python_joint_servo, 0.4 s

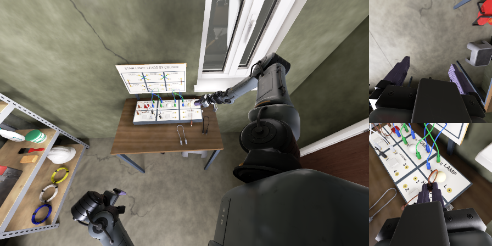R joints 47 94 -117 82 28 6 98, 335 -712 937, 74 -9 -66, -11 -99 2, 12. L joints 18 -5 -25 90 11 -108 15, 492 63 951, 0 0 -100, 0 -100 0, 94. Torso joints 549. Base. Head -69 57. Camera 185 -65 1668, 20 -50 -84, -93 -36 0
right.servo_j([0.820, 1.647, -2.036, 1.424, 0.491, 0.112, 1.704])
right.gripper.move(0.012)
left.servo_j([0.308, -0.083, -0.438, 1.565, 0.184, -1.884, 0.267])
left.gripper.move(0.094)
torso.move(0.549)
base.move(0.000, 0.000, 0.000)
head.move(-1.200, 0.999)

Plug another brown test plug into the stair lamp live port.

right.servo_j([0.650, 1.409, -2.131, 1.060, 0.789, -0.002, 2.045])
right.gripper.move(0.000)
left.servo_j([0.309, -0.084, -0.437, 1.564, 0.184, -1.884, 0.266])
head.move(-1.199, 0.999)
